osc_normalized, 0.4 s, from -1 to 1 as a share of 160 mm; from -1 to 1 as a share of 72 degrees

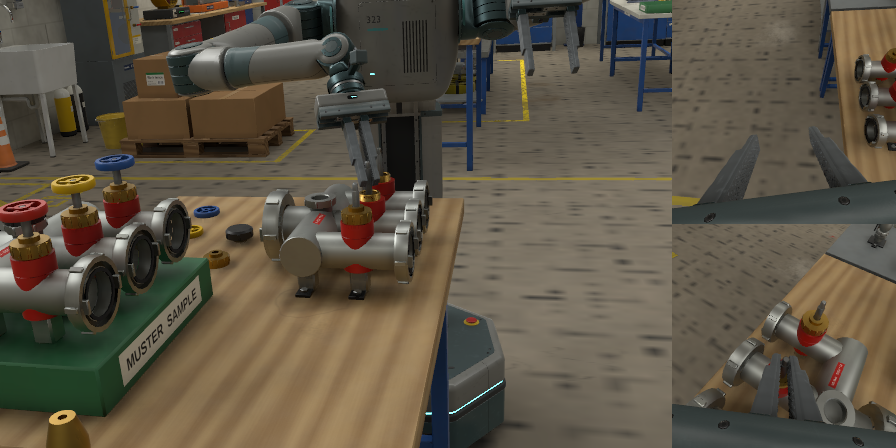R 756 -68 162, 65 19 -73, 28 -96 0, 11. L 584 278 312, 61 1 -79, 3 -100 0, 70. Base. Camera 1989 -27 513, -94 -8 -33, -6 100 -6

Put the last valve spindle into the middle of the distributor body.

[0.002, 0.006, -0.008, 0.000, 0.000, 0.000, 0.36, 0.000, 0.000, 0.000, 0.000, 0.000, 0.000, -0.09, 0.000, 0.000, 0.000]
